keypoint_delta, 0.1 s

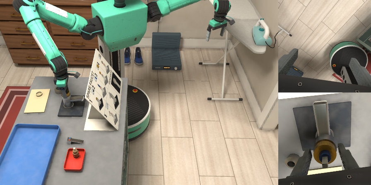R -414 1067 1074, 0 100 0, 8 0 -100, 56. L 499 921 1451, 0 100 0, -87 0 -50, 110. Base. Camera 1187, 1 70 71, 100 -1 0

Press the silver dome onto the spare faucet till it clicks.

R500494500500501501499501501 L500500500 B500500500
